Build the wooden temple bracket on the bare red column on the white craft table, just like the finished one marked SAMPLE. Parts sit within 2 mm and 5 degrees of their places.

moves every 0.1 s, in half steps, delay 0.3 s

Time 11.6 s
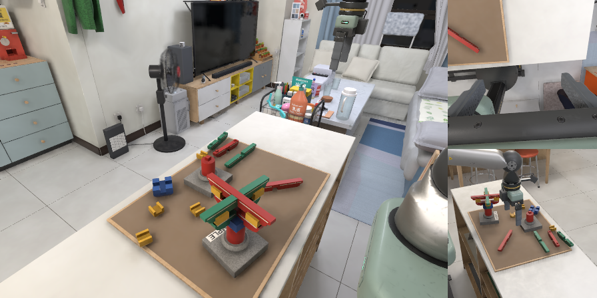C532 R586542440500600500557500582110e638476366

hold
R487506495500498500500
R466514487500494500494
R441522480500488500500
R422530473500484500489
R412534469500484500500
R408536466500484500492
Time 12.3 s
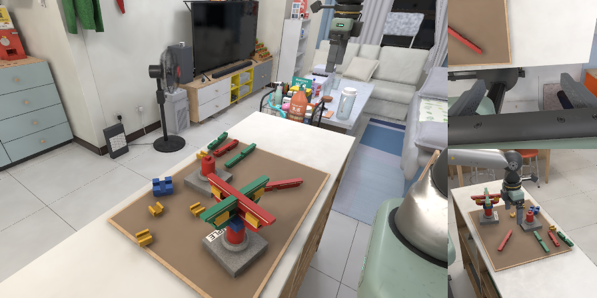C532 R581544438500600500554500584104e637476367

R408536466500482500500
R407536467500482500493
R407536469501482502500
R409538468501482502493
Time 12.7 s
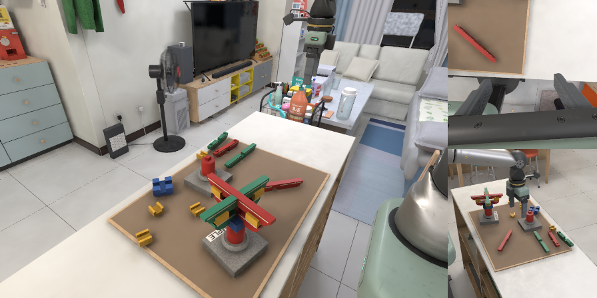C532 R564550432500600500545500589089e630476373

R411538467501484502500
R409538468500484500500
R409538468500482500500
R409538468499482503500
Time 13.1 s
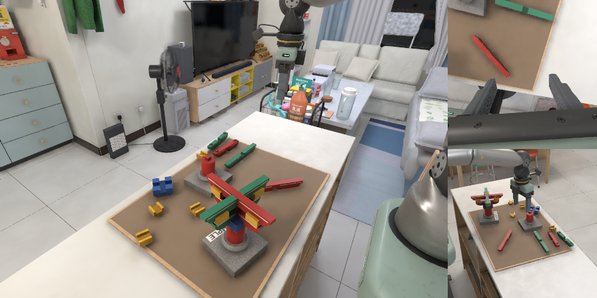C532 R541560424500600500530500595075e620479382

R411538467499484503500
R412540469500484500500
R409540468500482500500
R409540468501482502500
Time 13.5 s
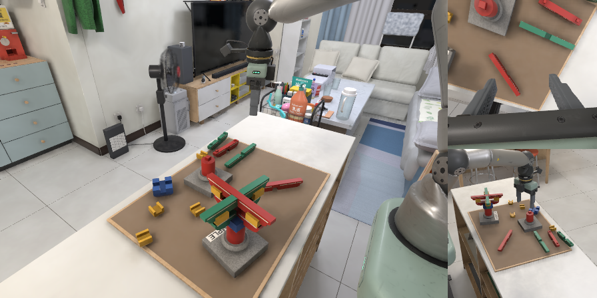C532 R521568416500600500517500598075e607485393

R412542469501484502500
R412542469501484502500
R412544469501482502500
R412546469501482502500
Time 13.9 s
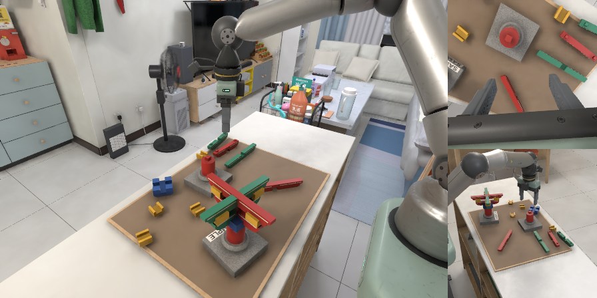C532 R501578409500600500504500600075e590494401

R414546468500484500500e416550493
R415548470500484500500
R417554471501484502500e423568495
R420558472501484502500e428578495
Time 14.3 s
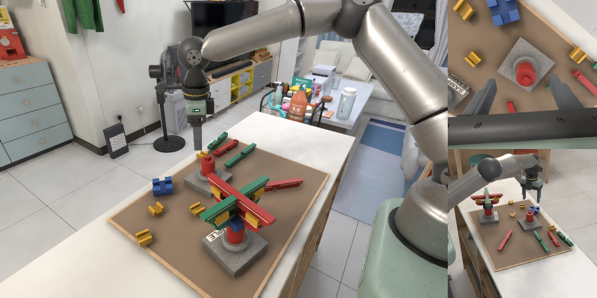C532 R481588402500600500491500600075e571506403

R430564476501488502500e435576492
R443568479501490502500e449590503
R465562489501492502500e470588516
R486548498e487558515
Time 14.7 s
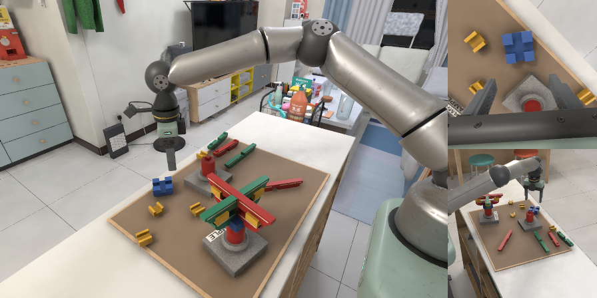C532 R463600395500600500479500598075e553521401

R497528499e495528509
hold
hold
hold
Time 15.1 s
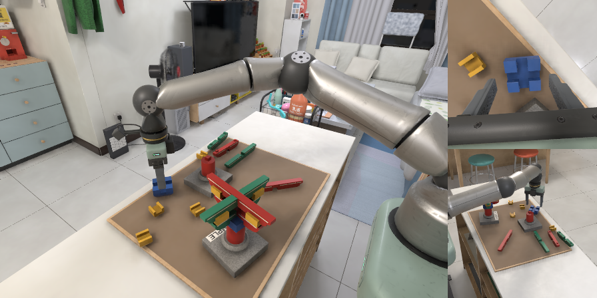C532 R456612393500600500475500597075e545538402

hold
R501510502
R501522502
R501532502
R500534500
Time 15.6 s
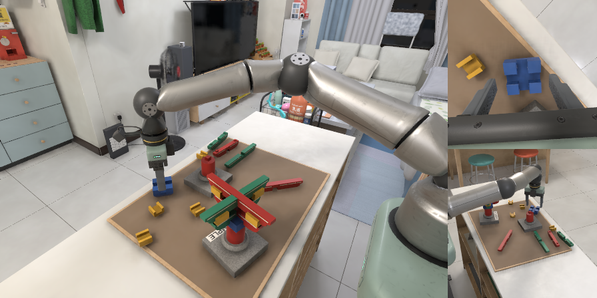C532 R456613393500600500475500597075e545539403

R500528500
R500518500e497518503
R500510500
hold
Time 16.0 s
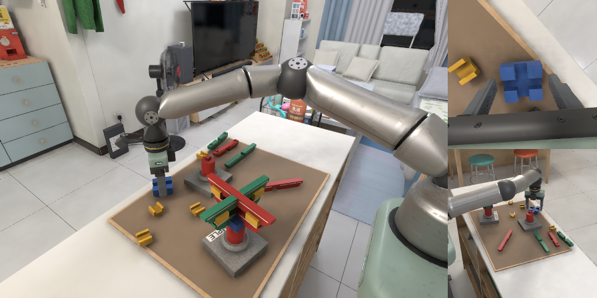C532 R456619393500600500475500597075e545542403

hold
R500500500499500498460
R500500500499500498460
R500500500500500500460
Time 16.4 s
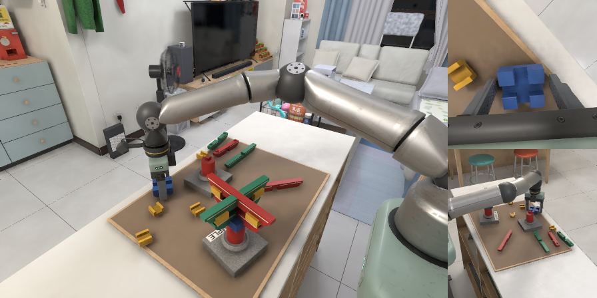C532 R456622393500600500475500597075e545544404

R501500502501500502490
R500496500500500500490
R500478500500500500490
R498460501
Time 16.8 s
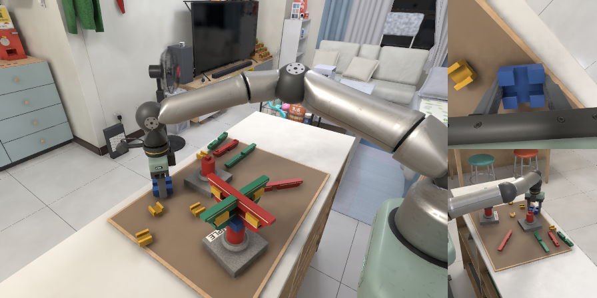C532 R456622393500600500475500597055e544545403

R500454500
R500462500
R500476500
hold
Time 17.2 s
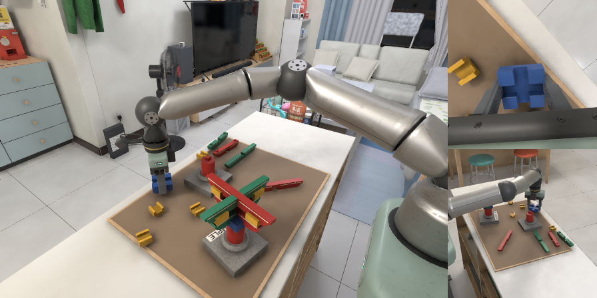C532 R456617393500600500475500597055e545542403

hold
hold
R515484504500492500500
R531466510500482500500
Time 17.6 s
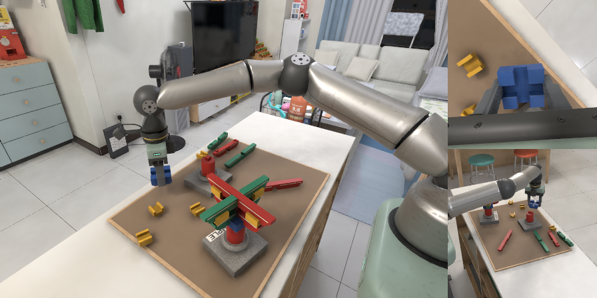C532 R456612393500600500475500597055e545539403

R547450517500474500500
R557442521499468498500
R562438521499464498500
R562440521499462498500
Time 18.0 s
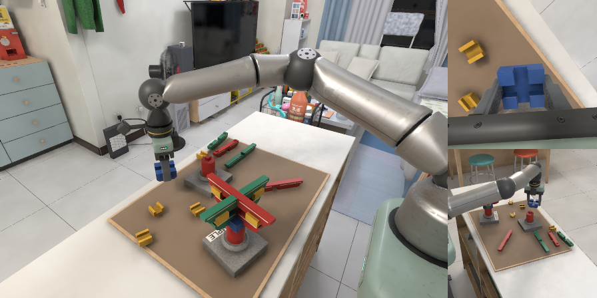C532 R460608394500600500468500595055e549537405

R562446521500464500500
R562452521500464500500
R559464520499466498500
R554480518499468498500
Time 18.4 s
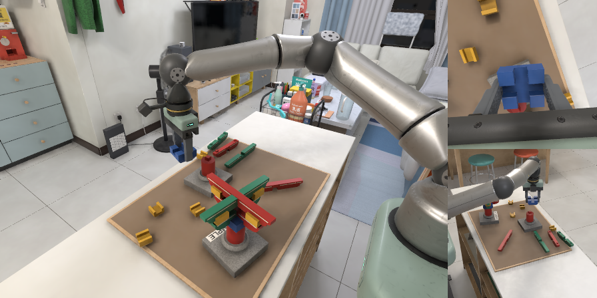C532 R474594399500600500441500581055e562528411

R541510515499476498500
R529536511500484500500
R513544505
R505536502500498500500
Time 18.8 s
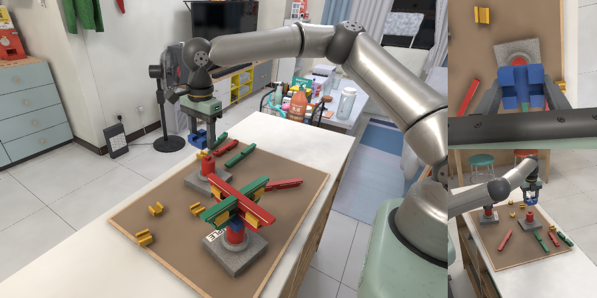C532 R487587404500600500423500564055e575523416

R500522500
hold
hold
hold
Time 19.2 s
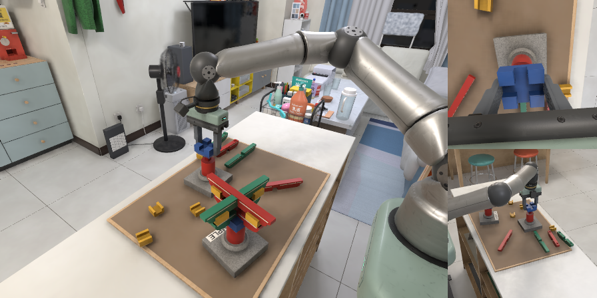C532 R490596405500600500420500559055e579526419

R499502498
R499506498
R499510498
R500510500
R500510500
R500510500
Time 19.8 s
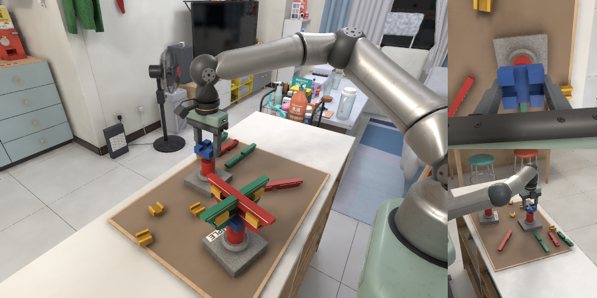C532 R490597405500600500420500559055e578527419

R500510500
R500510500
R500508500
R500504500
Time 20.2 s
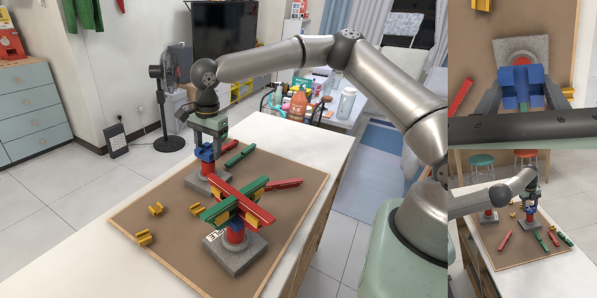C532 R490599404500600500420500559055e578528419

hold
hold
R500502500500500500514
hold
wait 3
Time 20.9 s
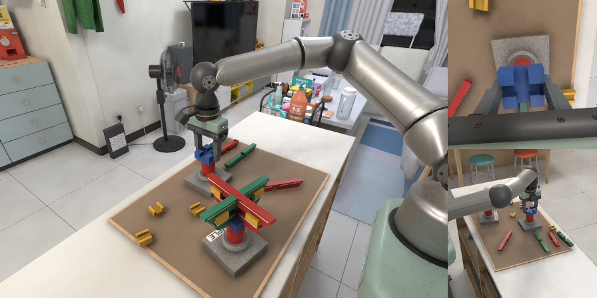C532 R490601405500600500420500559055e578528420

hold
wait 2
R500486500
R501464502e504490498
R500446515500500500494
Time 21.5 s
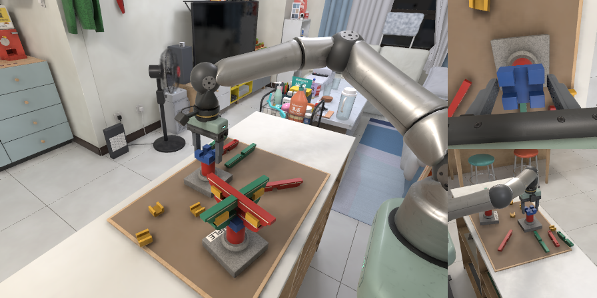C532 R490601405500600500420500559069e578528420

R504440538500498500500
R506454563500496500481
R507482584500494500500
R507506595500494500489
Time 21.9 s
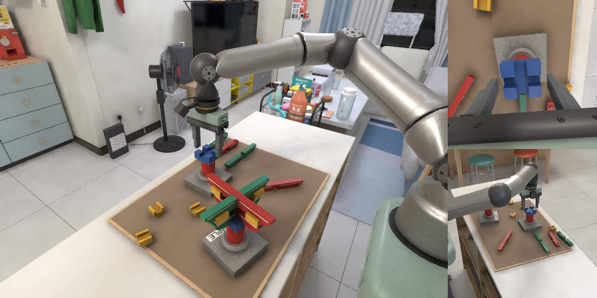C532 R490594406500600500420500559064e579526419

R509520599500494500500
R508528597500494500500
R508536593500494500500
R507544591502494499500
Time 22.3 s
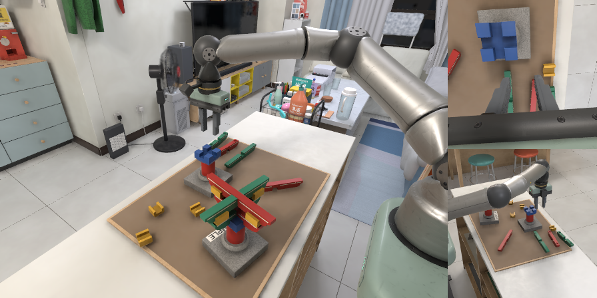C532 R491589423500600500417500556034e581527421

R508550588502496499500e485530505
R505556576501496502500e484528503
R505562561501496502500e486534504
R503560540e485522500
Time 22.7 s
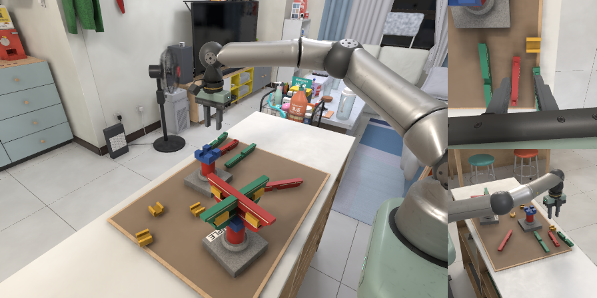C532 R493595442500600499415501553034e580535423

R500546520e488510499
R500528504
hold
R500502500
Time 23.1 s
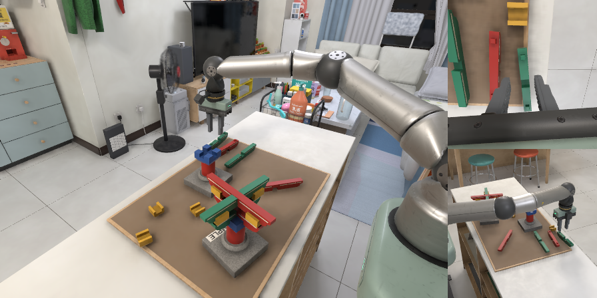C532 R494608457500600499414501550034e577541423

hold
hold
R500508500
R500518500
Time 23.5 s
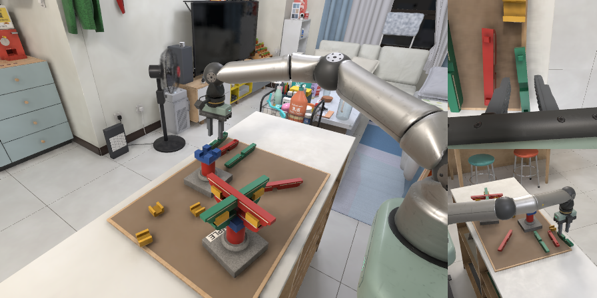C532 R494613459500600499413500550034e576542423

R500526500
R500528500e496504500
R500524500502498499500e494496496
R500516500e494494496
R500508500500500500500
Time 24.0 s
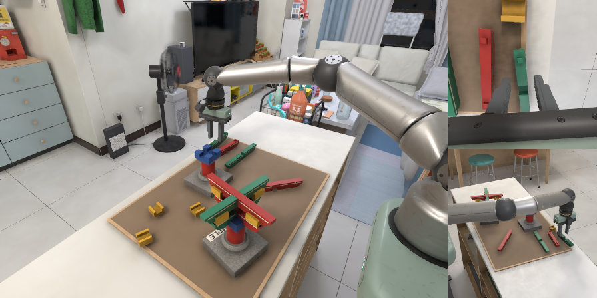C532 R494617459500600499414500550034e576544424

hold
hold
R500500500500500500466
hold
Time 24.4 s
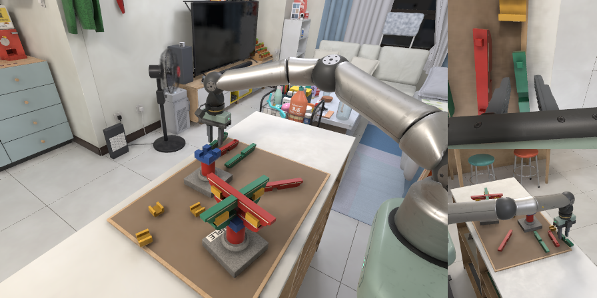C532 R494621459500600500413500550034e575543423

hold
hold
R500496500
R500478500
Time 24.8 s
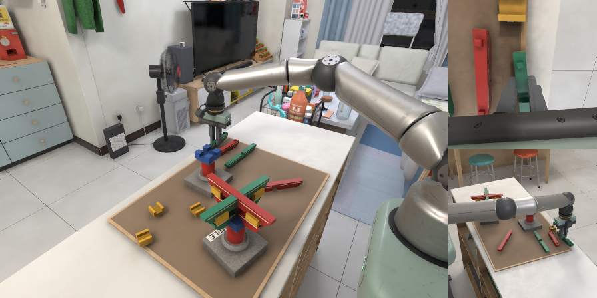C532 R494621459500600500413500550015e575543423

R500460500
R500456500
R500460500
R500476500
hold
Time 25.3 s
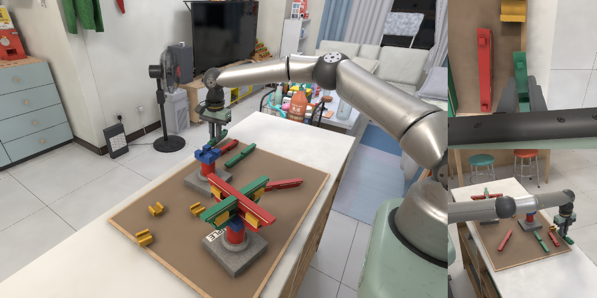C532 R494617459500600500413500550015e575541423

hold
R498486481
R495470459500502500500
R492456438500504500500
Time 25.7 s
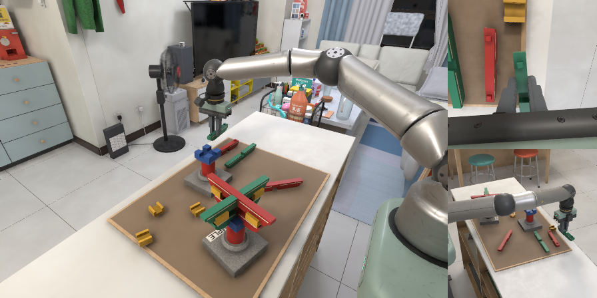C532 R494611459500600500413500550015e575539422

R491448425500504500500
R490444417500504500500
R489444415499506498500
R488446413497506499500
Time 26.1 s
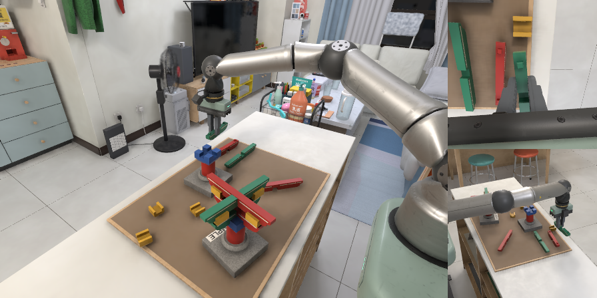C532 R493605451500600500414500551015e577533421

R488446413498504501500
R489450411500504500500
R489454411499504498500
R488462409497506499500
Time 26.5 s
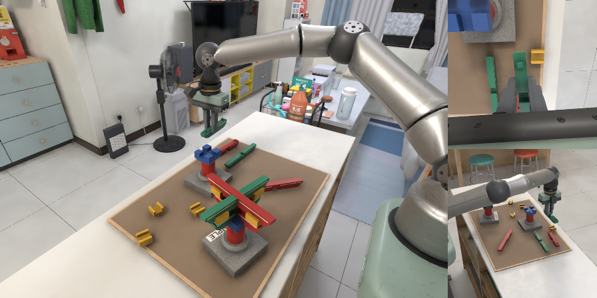C532 R491593432500600500416500554015e579522417

R488476413500506500500
R489506431500504500500
R494532452
R499542478
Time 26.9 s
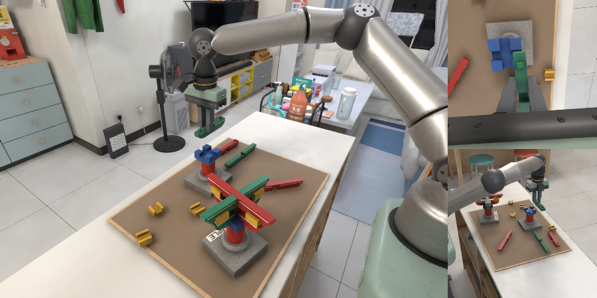C532 R488582412500600500418500558015e578513411

R499536492
R499520498
R500506500
hold
